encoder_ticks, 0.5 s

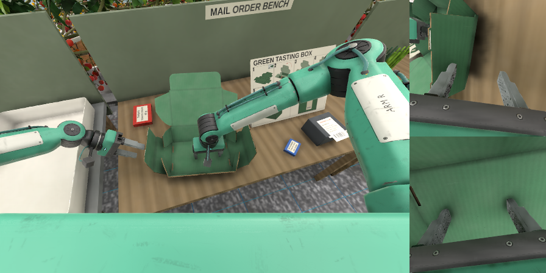R joints 91 14 -122 109 75 -60 93, 462 -12 17, 8 1 -100, -12 99 0, 90. L joints 74 77 -106 116 130 -36 9, 445 262 80, 8 -77 -64, -6 63 -77, 66. Torso joints 637. Base. Head 0 55. Camera 126 2 637, 57 0 -82, 0 -100 0
3089,2210,657,3287,2898,1369,3105,90,2895,2921,843,3365,3523,1637,2150,66,637,0,0,2048,2048,2674

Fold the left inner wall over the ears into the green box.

3200,2277,697,3344,3048,1336,2626,92,2895,2923,843,3364,3521,1633,2147,66,637,0,0,2048,2048,2674
